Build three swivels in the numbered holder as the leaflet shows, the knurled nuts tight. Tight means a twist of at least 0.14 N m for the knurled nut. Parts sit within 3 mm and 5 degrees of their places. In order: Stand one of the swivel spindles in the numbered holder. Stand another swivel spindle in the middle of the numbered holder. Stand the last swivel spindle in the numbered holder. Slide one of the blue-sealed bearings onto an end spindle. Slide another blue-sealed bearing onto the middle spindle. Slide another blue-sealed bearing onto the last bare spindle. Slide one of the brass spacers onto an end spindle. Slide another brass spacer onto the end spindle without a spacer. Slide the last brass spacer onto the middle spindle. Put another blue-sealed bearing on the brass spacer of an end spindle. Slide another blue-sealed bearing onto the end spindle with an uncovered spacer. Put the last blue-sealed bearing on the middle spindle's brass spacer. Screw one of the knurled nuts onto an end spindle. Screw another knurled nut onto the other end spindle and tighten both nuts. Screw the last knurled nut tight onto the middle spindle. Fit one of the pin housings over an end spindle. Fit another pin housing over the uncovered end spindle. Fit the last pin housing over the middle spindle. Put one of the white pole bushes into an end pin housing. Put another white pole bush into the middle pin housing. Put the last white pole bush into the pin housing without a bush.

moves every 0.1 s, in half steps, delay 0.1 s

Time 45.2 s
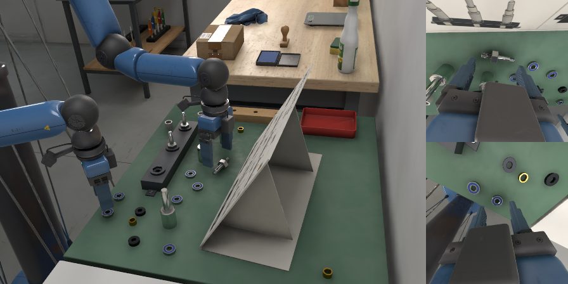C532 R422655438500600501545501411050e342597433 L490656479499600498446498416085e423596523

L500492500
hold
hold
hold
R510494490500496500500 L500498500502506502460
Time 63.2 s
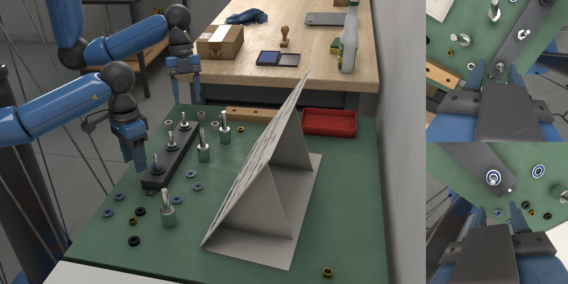C532 R436648460500600501560500420049e362601432 L470636519504595469401500488050e390601540

R459530474498516500500
R479524487500510500500
R492514494
R498504498
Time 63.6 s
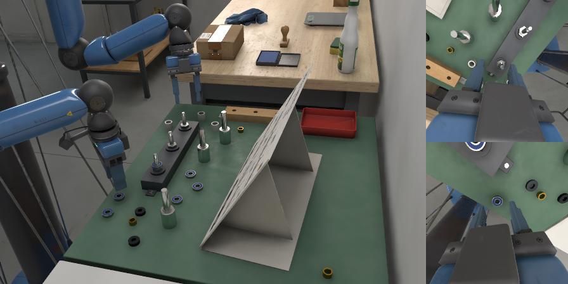C532 R427654454500600500550500413049e351599428 L470636520504596471401500488050e391601540

L500500500
hold
hold
hold
R500512500
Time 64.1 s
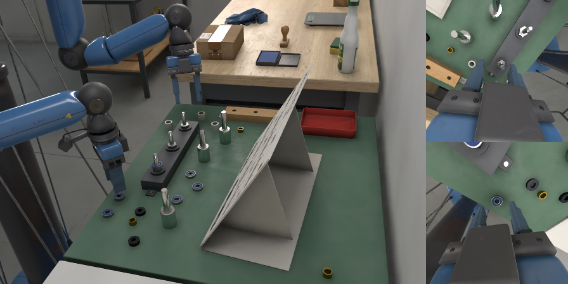C532 R427655453500600500549500413049e350599428 L470636520504596471401500488050e391601540

R500528500
R498538500
R498540500500500500460
R498532500500500500460
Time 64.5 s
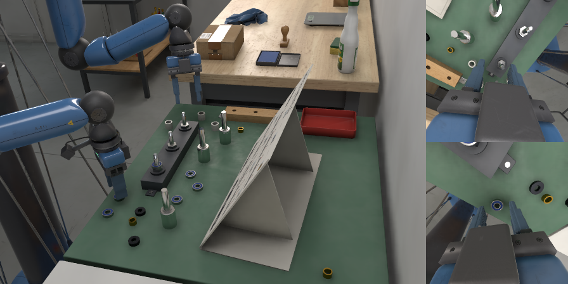C532 R427661453500600500549500413049e350599428 L470636520504596471401500488050e391601540

R500520500500500500460
R500510500
R500502500500500500466
hold
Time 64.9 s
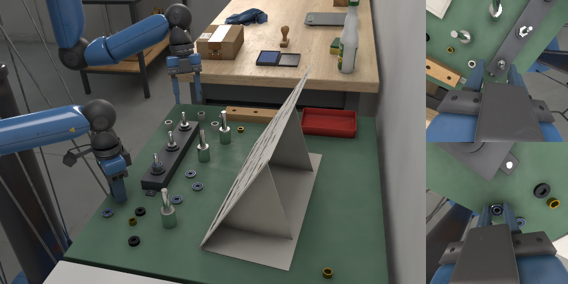C532 R426666453500600500549500413027e351599428 L470636520504596471401500488050e391601540

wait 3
R502486506
R503472516
R510462541500498500500
R517458565500496500500
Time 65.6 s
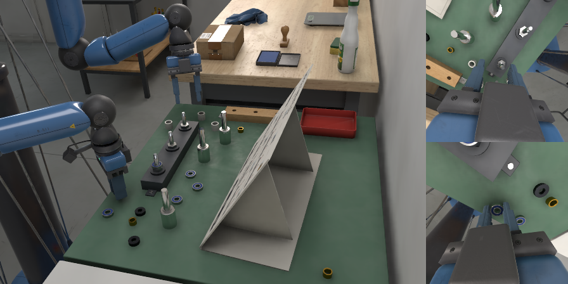C532 R427663455500600500549500413027e351599428 L470636520504596471401500488050e391601540

R524458583500496502500
R530460593500496502500
R542462592502496500500
R554462585502494500500
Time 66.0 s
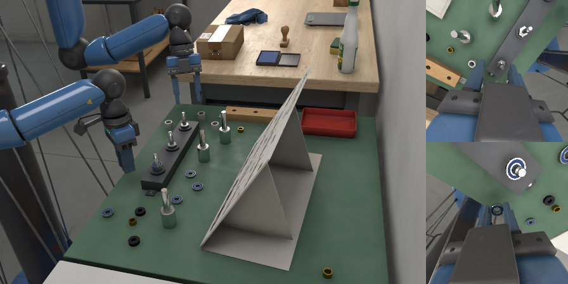C532 R432654472500600499552499415027e364601430 L470636520504596471401500488050e391601540

R567462571
R575462561500496500500
R576468551500496500500
R570478543500496500500
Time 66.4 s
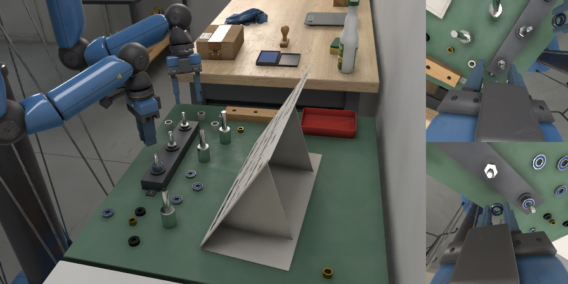C532 R446646488500600500555500416027e382600443 L470636520504596471401500488050e391601540

R551492528
R531500517502498498500
R514502509
hold
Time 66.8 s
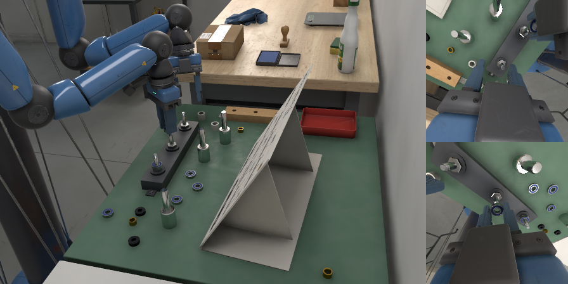C532 R458643495500600500557500418027e393597450 L470636520504596471401500488050e391601540

R500500500500500500500
hold
hold
hold
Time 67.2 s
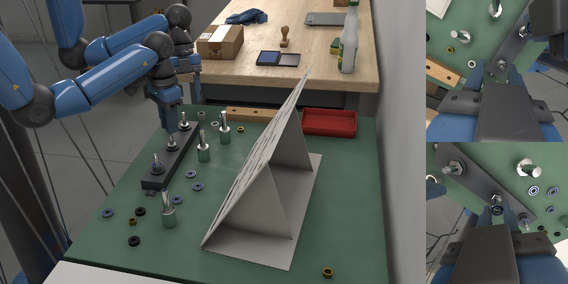C532 R458644496500600500557500418027e393597450 L470636520504596471401500488050e391601540

R498504500
R496508500
R498510500
R500508500
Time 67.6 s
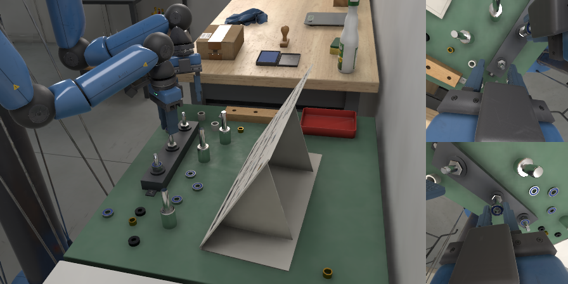C532 R458644496500600500557500418027e393597450 L470636520504596471401500488050e391601540

R500508500
R500510500
R498510500
R498510500
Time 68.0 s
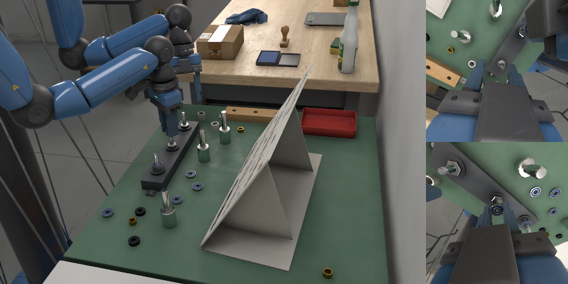C532 R458647496500600500557500418027e393597450 L470636520504596471401500488050e391601540

R500510500
R500510498
R500510498
R500510500
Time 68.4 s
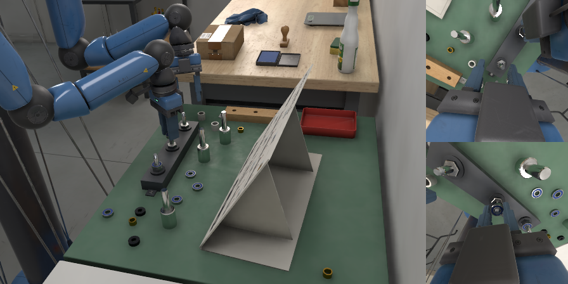C532 R458649496500600500557500418027e392597450 L470636520504596471401500488050e391601540

R500508500
R500508500
R500510500
R500510500
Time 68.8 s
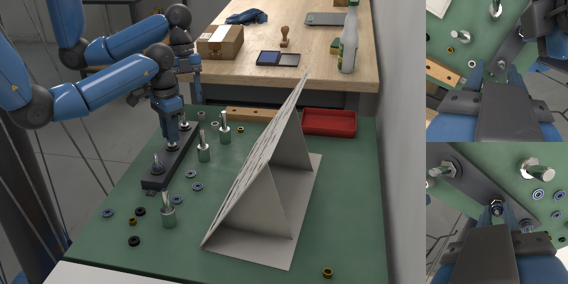C532 R458651495500600500557500418027e392597450 L470636520504596471401500488050e391601540

R500510500
R500510500500500500510
R500510500
R500508500
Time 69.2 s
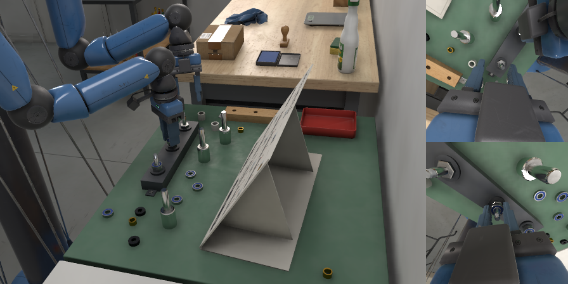C532 R458654495500600500557500418027e392597450 L470636520504596471401500488050e391601540

hold
hold
hold
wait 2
R498482500500500500503
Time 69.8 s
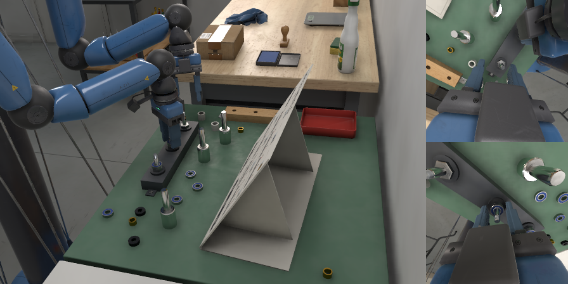C532 R458655495500600500557500418037e392597450 L470636520504596471401500488050e391601540

R498462500
R498450496500496500500
R497446488500492500500 L498500498500498500500
R490458465500488500500 L497496486502494500500
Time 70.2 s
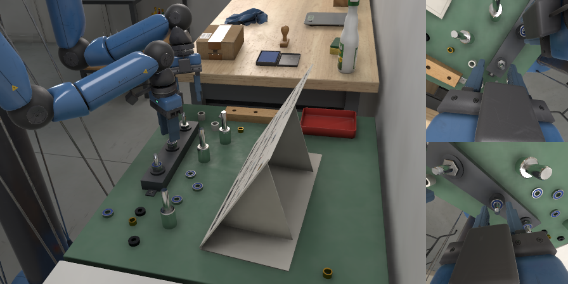C532 R458649495500600500557500418037e392597450 L470636520504596471401500488050e391601540

R483474443500482500500 L493496470504490500500
R478492421500476502500 L486504445508486502500
R472504405498472502500 L479514423510480502500
R471514399498470500500 L480522413510476502500
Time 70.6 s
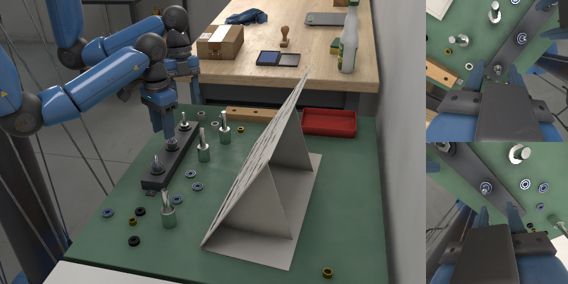C532 R454641484500600501568501427040e387599444 L469636514505597474402500480050e390601541

R473518399500470500500 L482526409510474504500
R472522401500472500500 L490528407510472504500
R472522401498472500500 L500528408510472504500
R472524401498470500500 L510528408510474506500
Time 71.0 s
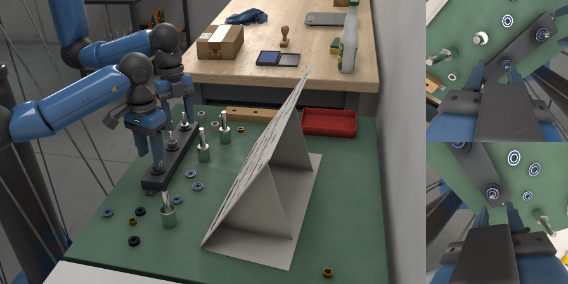C532 R449644464500600501581501442040e374601436 L465641496507598483407500464050e393601541

R472524401498470500500 L520526407510474506500
R472526403498472500500 L530526409510474506500
R474528411498474498500 L536526414510474506500
R481528433498480500500 L533526425508476506500
